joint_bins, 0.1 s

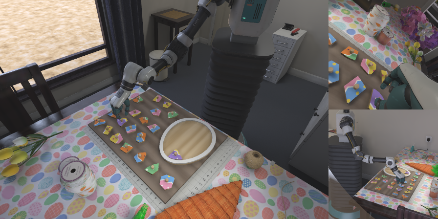R joints 25 27 68 14 -58 19, 550 -493 81, 1 0 -100, 90 -44 0, 11, tips 15 28 125, 15 65 125, 7 44 74, -10 40 66, -22 39 59. Torso joints 395. Base. Camera 1112 -89 723, -70 -24 -67, -32 95 0

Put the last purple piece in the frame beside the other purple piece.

129 128 122 130 133 126 29 128 128 128 128 128 128 128 128 128 128 128 128 128 128 128 128 128 128 128
